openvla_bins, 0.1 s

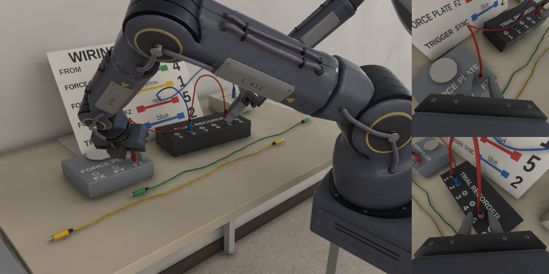R 65 -61 1171, -64 71 30, -1 -40 92, 34. L -175 42 963, 11 44 89, 99 6 -15, 34. Base. Camera 488, -1 -92 -40

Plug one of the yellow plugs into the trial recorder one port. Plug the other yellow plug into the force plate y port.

130 126 127 128 128 128 80 127 126 125 128 128 128 80 128 128 128
